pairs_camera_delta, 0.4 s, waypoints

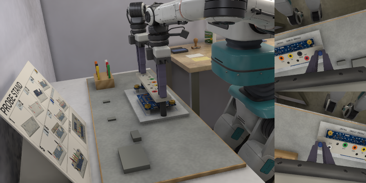R 22 -96 1246, 9 93 35, 28 31 -91, 17. L 86 3 965, 9 93 35, 11 34 -93, 16. Base. Camera 461, -9 -93 -35

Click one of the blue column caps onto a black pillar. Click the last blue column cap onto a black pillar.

R: position x=+1 y=-3 z=-1 rotation rx=+0.1 ry=+0.0 rz=+0.3 grip=+21 | L: position x=+0 y=-2 z=-1 rotation rx=-0.1 ry=-0.4 rz=+0.2 grip=+22 | base forward=+0 left=+0 turn_left=+0.0
